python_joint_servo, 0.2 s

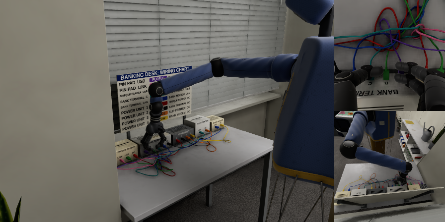R joints 86 31 -101 88 -73 -6 83, 845 -154 51, 8 3 -100, 45 89 6, 25, tips 0 -25 159, 15 22 160, -15 23 160. Torso joints 746. Camera 118 1081 721, 44 -85 -29, -89 -45 -2
arm.servo_j([1.501, 0.549, -1.758, 1.543, -1.276, -0.108, 1.456])
arm.gripper.move(0.025)
arm.move_thumb(0.000, -0.025, 0.159)
arm.move_index(0.015, 0.022, 0.160)
arm.move_middle(-0.015, 0.023, 0.160)
torso.move(0.746)

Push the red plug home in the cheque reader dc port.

arm.servo_j([1.502, 0.506, -1.746, 1.512, -1.280, -0.099, 1.451])
arm.gripper.move(0.020)
arm.move_thumb(0.000, -0.022, 0.159)
arm.move_index(0.015, 0.020, 0.160)
arm.move_middle(-0.015, 0.021, 0.160)
